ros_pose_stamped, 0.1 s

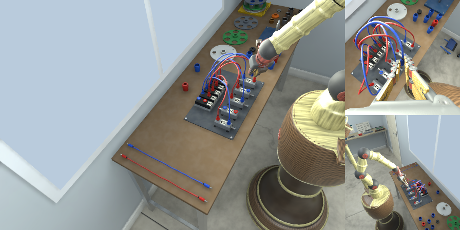R 378 -180 1111, 17 -46 -87, -92 -38 2, 12. Base. Camera 378 822 2012, 27 -57 -78, -95 -30 -11
pose: {position: {x: 0.3779, y: -0.1802, z: 1.1110}, orientation: {x: 0.806, y: -0.534, z: 0.206, w: 0.149}}
gripper: {position: 0.0122}
base: {forward: 0.0000, left: 0.0000, turn_left: 0.000}

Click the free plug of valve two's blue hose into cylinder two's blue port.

pose: {position: {x: 0.3664, y: -0.2026, z: 1.0744}, orientation: {x: 0.792, y: -0.512, z: 0.280, w: 0.181}}
gripper: {position: 0.0000}
base: {forward: 0.0000, left: 0.0001, turn_left: 0.000}
